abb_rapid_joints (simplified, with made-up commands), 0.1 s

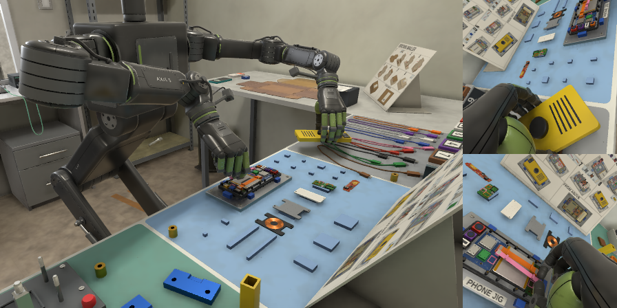R joints 95 43 -108 130 44 -86 106, 432 -146 40, 4 -1 -100, 98 -21 4, 0, tips 18 36 106, 19 55 108, 7 45 63, -10 43 57, -22 41 51. L joints 80 56 -83 90 103 -56 -30, 526 228 53, -2 -1 -100, -53 85 0, 68, tips 14 -8 124, 22 -90 126, 4 -91 125, -12 -91 121, -27 -85 109. Torso joints 329. Base. Camera 765 -709 388, -47 79 -40, 86 51 1
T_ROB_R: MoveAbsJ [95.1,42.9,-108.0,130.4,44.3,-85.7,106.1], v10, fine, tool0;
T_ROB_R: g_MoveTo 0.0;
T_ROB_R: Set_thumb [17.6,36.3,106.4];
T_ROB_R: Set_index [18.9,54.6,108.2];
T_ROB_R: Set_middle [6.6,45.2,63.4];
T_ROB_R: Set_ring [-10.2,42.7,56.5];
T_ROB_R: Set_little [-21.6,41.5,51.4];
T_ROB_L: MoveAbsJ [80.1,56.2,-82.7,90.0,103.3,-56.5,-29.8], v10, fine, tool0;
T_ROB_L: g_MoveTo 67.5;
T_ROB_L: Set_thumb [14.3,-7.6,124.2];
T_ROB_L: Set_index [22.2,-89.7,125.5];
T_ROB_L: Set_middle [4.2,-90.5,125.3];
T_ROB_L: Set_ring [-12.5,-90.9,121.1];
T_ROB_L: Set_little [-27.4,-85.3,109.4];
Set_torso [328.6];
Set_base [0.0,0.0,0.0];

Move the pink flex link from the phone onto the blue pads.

T_ROB_R: MoveAbsJ [95.3,42.7,-107.4,128.6,45.1,-84.8,104.7], v80, fine, tool0;
T_ROB_R: Set_thumb [18.1,39.3,104.6];
T_ROB_R: Set_index [18.9,52.6,106.2];
T_ROB_R: Set_middle [6.6,44.2,65.4];
T_ROB_R: Set_ring [-10.3,42.9,56.5];
T_ROB_R: Set_little [-21.1,41.3,51.7];
T_ROB_L: g_MoveTo 52.3;
T_ROB_L: Set_thumb [20.2,-68.6,100.1];
T_ROB_L: Set_index [21.0,-51.1,119.2];
T_ROB_L: Set_middle [5.1,-69.9,121.4];
T_ROB_L: Set_ring [-12.5,-80.3,121.0];
T_ROB_L: Set_little [-27.4,-85.4,109.4];
Set_base [-0.1,0.0,0.0];
